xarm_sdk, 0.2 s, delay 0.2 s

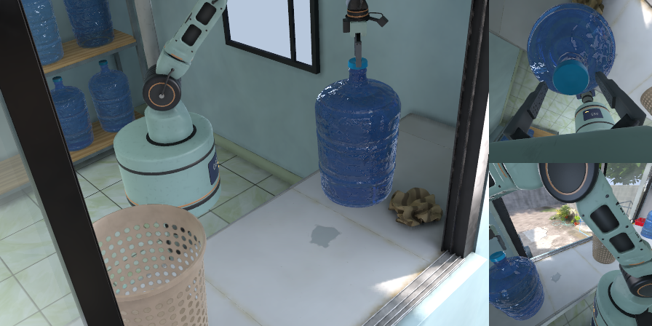R 660 50 509, 2 0 -100, -5 -100 -1, 80. Camera 489 -1604 1190, -11 84 -53, 99 7 -10
arm.set_servo_cartesian([660.3, 50.1, 508.6, -179.7, -0.8, -2.9])
arm.set_gripper_position(850)

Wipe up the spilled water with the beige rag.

arm.set_servo_cartesian([640.1, -20.4, 551.6, -177.8, -7.3, 4.0])
